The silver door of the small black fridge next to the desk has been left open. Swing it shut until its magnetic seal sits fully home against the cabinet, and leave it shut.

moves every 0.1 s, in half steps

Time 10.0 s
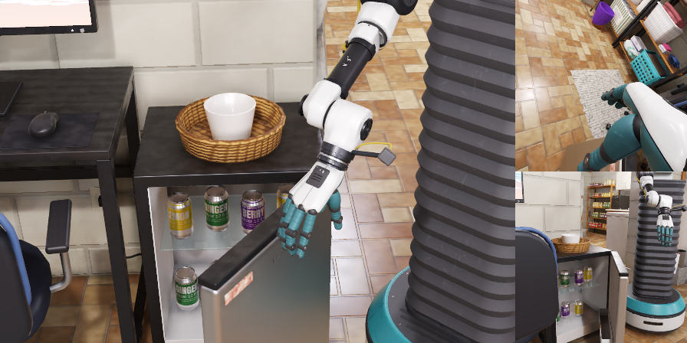C530 R519720572500600500431500428096t515488623i521606624m504606625r487607622l472604602e560628654

R502496500
R502500500e498502500
R502510500e500516500
R506528503e500528500
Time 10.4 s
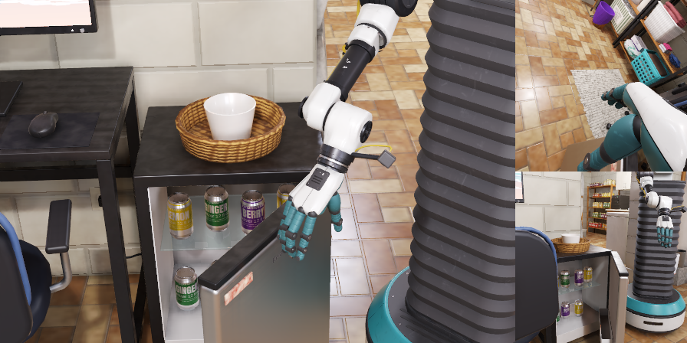C530 R519722572500600500431500428096t515488623i521606624m504606625r487607622l472604602e559629654

R502540500e489522490
R502552498e491532491
R501552496e498544498
R501548496e500548498
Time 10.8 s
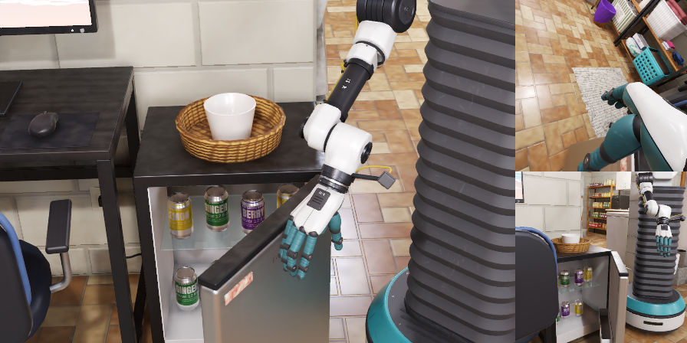C530 R520734573500600500431500428096t515488623i521606624m504606625r487607622l472604602e558637653

R501544494502500500500e498544498
R503546496e498546498
R504550499502500498500e498548498
R504554503e498550500
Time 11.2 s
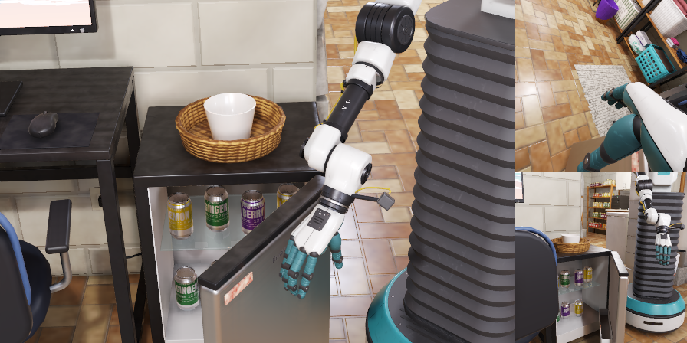C530 R520745572500600500431500428096t515488623i521606624m504606625r487607622l472604602e558647652

R503556505504500499500e498550500
R505546505e509566507
R504528501502500498500e521574521
hold
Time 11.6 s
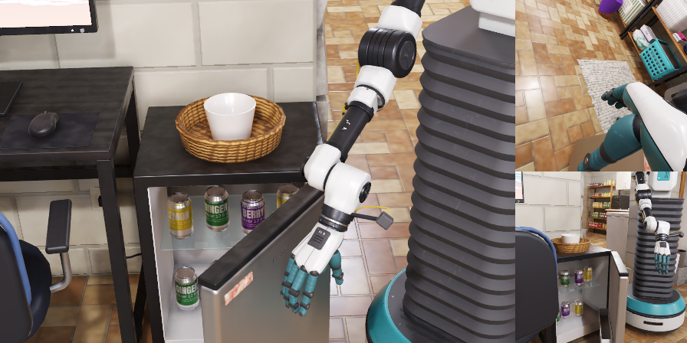C530 R521755573502600503431503428096t515488623i521606624m504606625r487607622l472604602e560662654

hold
hold
hold
hold
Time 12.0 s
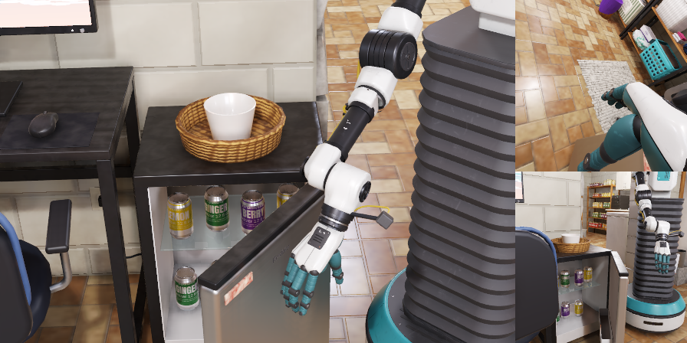C530 R521754573501600502431503428096t515488623i521606624m504606625r487607622l472604602e561663655

R507508505490512503500
R513518510479522507500
R518522517475524506500
R514516518473524506500
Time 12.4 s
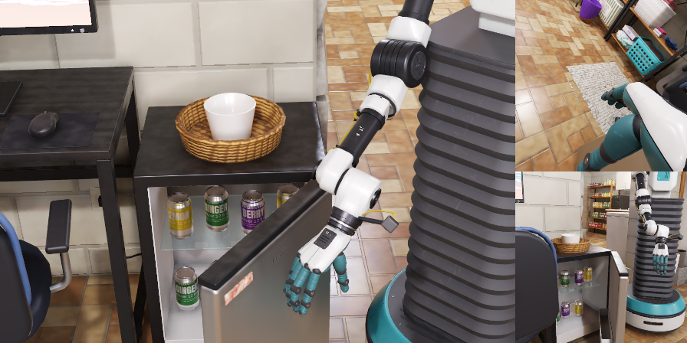C530 R522758575497599487421490440096t515488623i521606624m504606625r487607622l472604602e568670660

R511514522473526504500
R509512523473524504500
R506512527471522502500
R502510531472522500500
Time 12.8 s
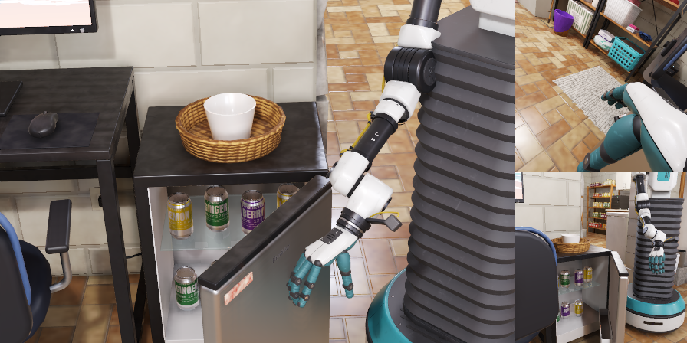C530 R523761579492594468412478458096t515488623i521606624m504606625r487607622l472604602e576678668

R495510538476522501500
R490508541478522501500
R486508544480522501500
R479508548484522502500
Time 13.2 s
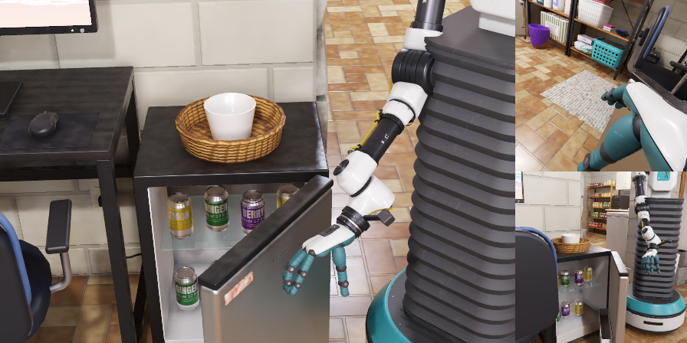C530 R520763588485588455407472477096t515488623i521606624m504606625r487607622l472604602e581682675

R468506556487522504500
R459504561489524505500
R455502558493522505500
R456500550497518506500
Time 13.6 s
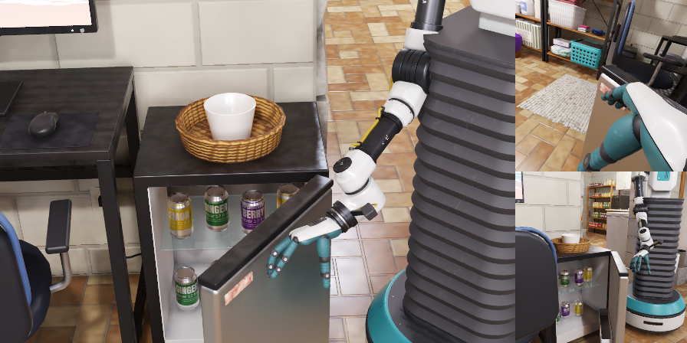C530 R510764601475584452405468494096t515488623i521606624m504606625r487607622l472604602e582684679

R456500542499516506500
R457498534499514504500
R448498535499514504500
R435500543501514504500
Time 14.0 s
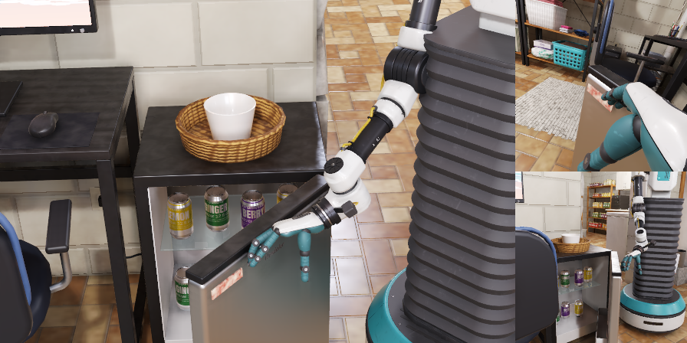C530 R499765609467583454406465505096t515488623i521606624m504606625r487607622l473603603e578683680

R426498554504516503500l498502499
R426498562504518503500l498502499
R430498569503518505500l498502499
R433498571505518505500
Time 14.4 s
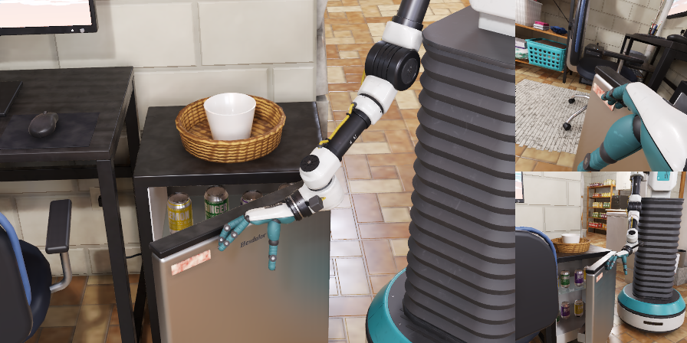C530 R482765623459583461409463516096t515488623i521606624m504606625r487607622l471605602e567680680

R441498574506518503500
R446498579506518503500l501500500
R455498576506516503500
R461498573506516503500
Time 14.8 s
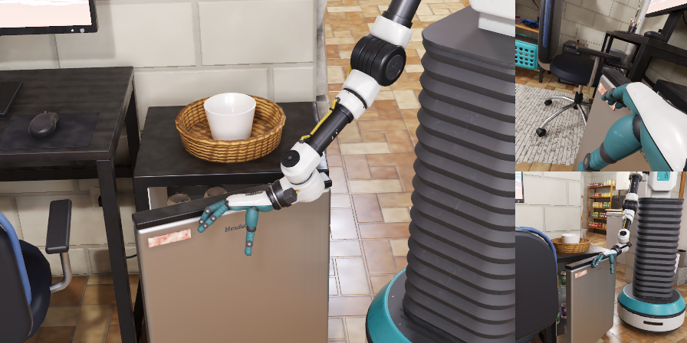C530 R470766640453583470412460526096t515488623i521606624m504606625r487607622l472605602e560678683

R470498570506514501500
R477498563504512501500
R482498558504510503500
R487498549504510503500
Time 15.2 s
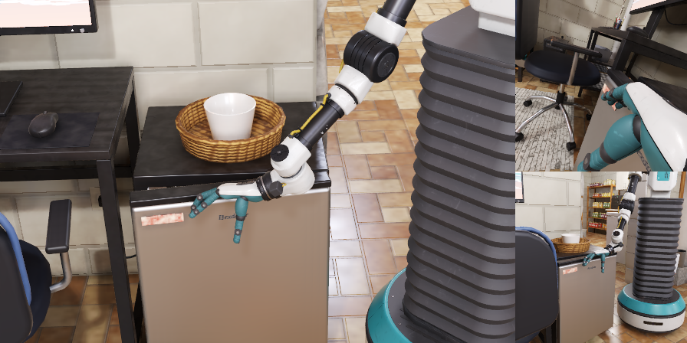C530 R465766654450583477415458532096t515488623i521606624m504606625r487607622l472605602e556677687

R490498543504508503500
R493496535502506500500
R494496527502506500500
R497496522
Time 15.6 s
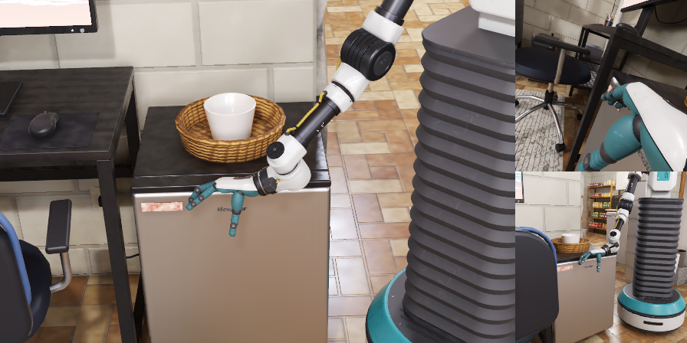C530 R462767661449583480417457536096t515488623i521606624m504606625r487607622l472605602e555677689

hold
hold
hold
hold
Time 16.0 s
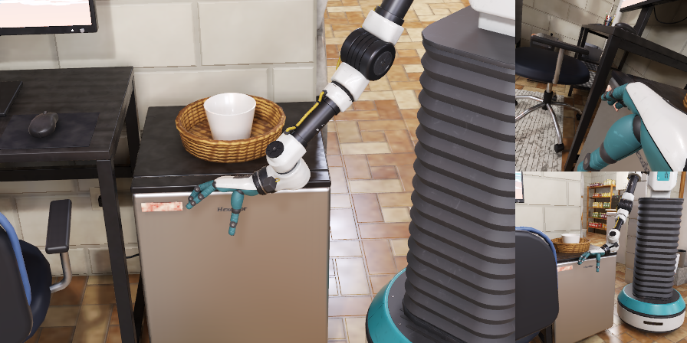C530 R462767662448583481417457536096t515488623i521606624m504606625r487607622l472605602e555677690

R503488478
R502482456498500502500
R503474436498498502500
R505470424498496502500
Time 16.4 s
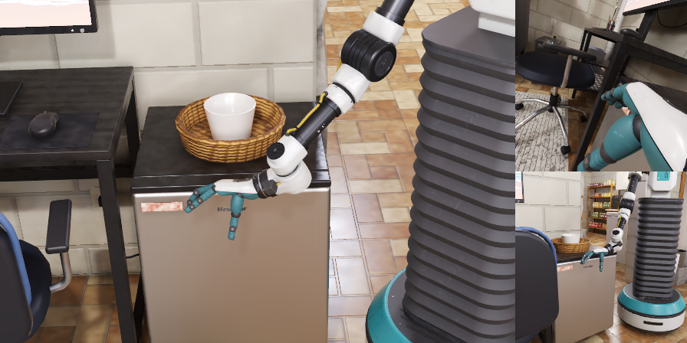C530 R463763651448583479417457535096t515488623i521606624m504606625r487607622l472605602e555676686

R506466418496496501500
R505464424498496502500
R505468438498498502500
R504476456498498502500
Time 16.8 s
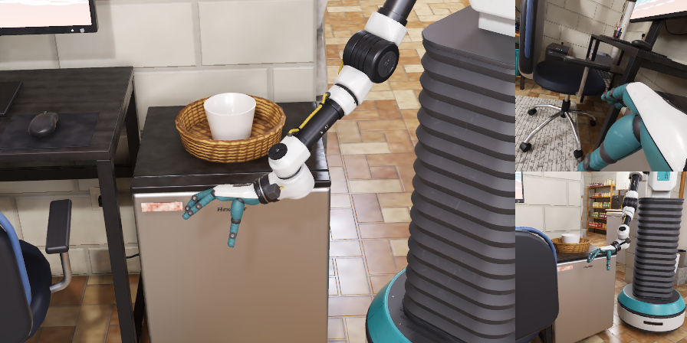C530 R463757636448582476417457534096t515488623i521606624m504606625r487607622l472605602e555674678

R503486476
hold
hold
hold
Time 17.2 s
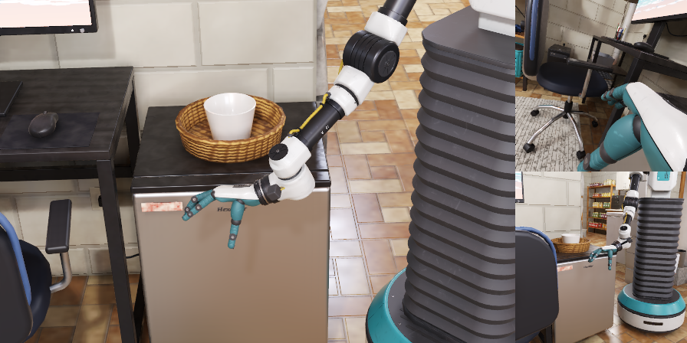C530 R463756634448582476417457534096t515488623i521606624m504606625r487607622l472605602e555673677

hold
hold
hold
hold
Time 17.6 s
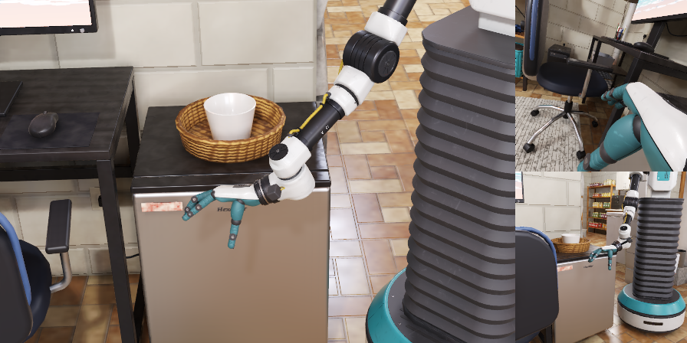C530 R463756634448582476417457534096t515488623i521606624m504606625r487607622l472605602e555673677

hold
hold
hold
hold
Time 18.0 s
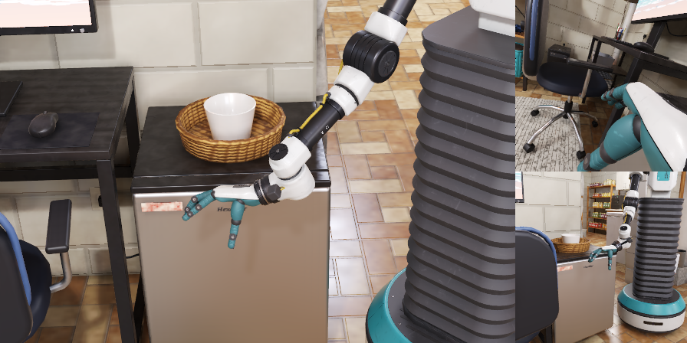C530 R463756634448582476417457534096t515488623i521606624m504606625r487607622l472605602e555673677

done
